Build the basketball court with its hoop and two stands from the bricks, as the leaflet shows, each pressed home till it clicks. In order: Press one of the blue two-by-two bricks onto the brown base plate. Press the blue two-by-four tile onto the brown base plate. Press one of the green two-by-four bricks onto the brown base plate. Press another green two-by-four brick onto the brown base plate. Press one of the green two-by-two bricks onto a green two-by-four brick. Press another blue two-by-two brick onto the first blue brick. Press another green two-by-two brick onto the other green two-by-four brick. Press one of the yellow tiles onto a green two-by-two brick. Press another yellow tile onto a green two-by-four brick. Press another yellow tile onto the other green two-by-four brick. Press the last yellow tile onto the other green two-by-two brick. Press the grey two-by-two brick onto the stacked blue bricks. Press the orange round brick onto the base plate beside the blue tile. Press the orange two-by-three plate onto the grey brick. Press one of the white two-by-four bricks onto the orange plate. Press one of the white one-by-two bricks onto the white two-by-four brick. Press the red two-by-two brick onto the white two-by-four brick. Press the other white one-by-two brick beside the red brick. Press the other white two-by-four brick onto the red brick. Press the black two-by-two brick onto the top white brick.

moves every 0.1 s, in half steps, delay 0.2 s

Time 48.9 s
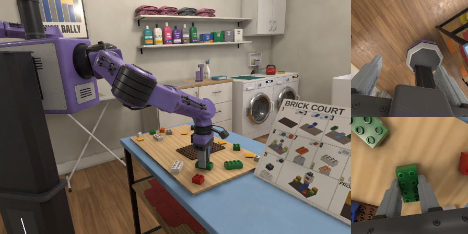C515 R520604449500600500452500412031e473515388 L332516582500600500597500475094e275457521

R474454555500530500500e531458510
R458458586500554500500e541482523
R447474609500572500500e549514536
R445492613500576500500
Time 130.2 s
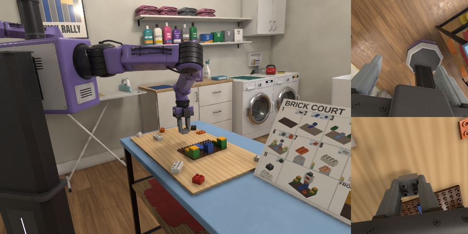C515 R508592514500600501592500540031e509503434 L332516582500600500597500475094e275457521

R585484371498482500500e455500393
R580490380498484498500
R565502404500488498500
R546512432
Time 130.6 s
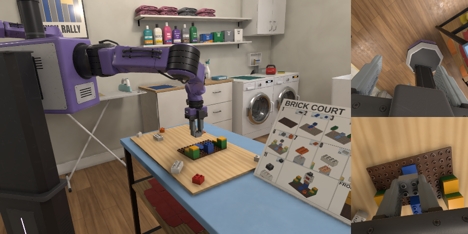C515 R522589493499600501586500550031e501504415 L332516582500600500597500475094e275457521

R526512463
hold
R503502496498500500500
hold
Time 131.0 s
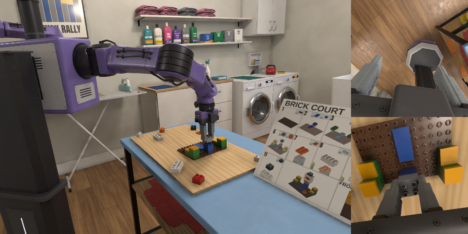C515 R529591481500600501584500554031e498504410 L332516582500600500597500475094e275457521

hold
hold
R498508500
R496512500500498500500
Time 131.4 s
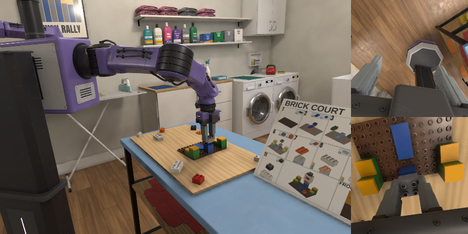C515 R529591481500600500584500554031e498504410 L332516582500600500597500475094e275457521

R496512500
R500506498
R502502500
R502502502
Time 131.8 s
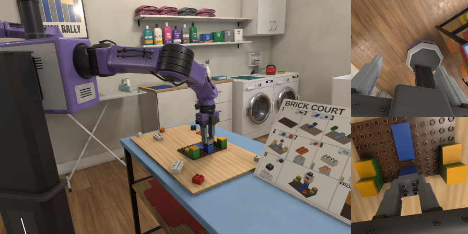C515 R529592481500600500584500554031e498504411 L332516582500600500597500475094e275457521

R500500502
R498502500
R498506500
R500510500
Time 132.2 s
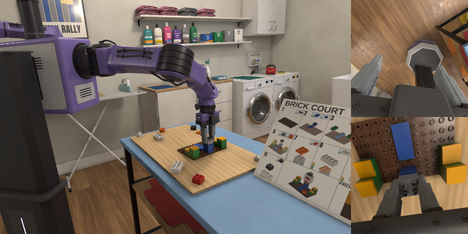C515 R529593481500600500584500554031e498504411 L332516582500600500597500475094e275457521

R500516500
R500520500
R500522500
R500522498
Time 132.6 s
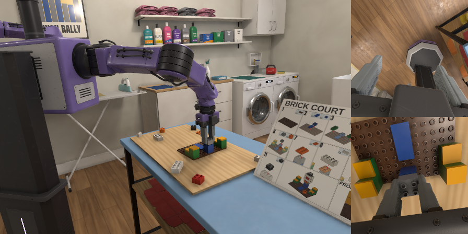C515 R529593481500600500584500554031e499504411 L332516582500600500597500475094e275457521

R500512498
R500504498
R500502498
hold
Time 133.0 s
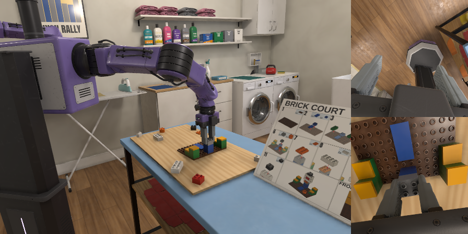C515 R529593481501600500584500554031e499504411 L332516582500600500597500475094e275457521

hold
hold
hold
R500500500
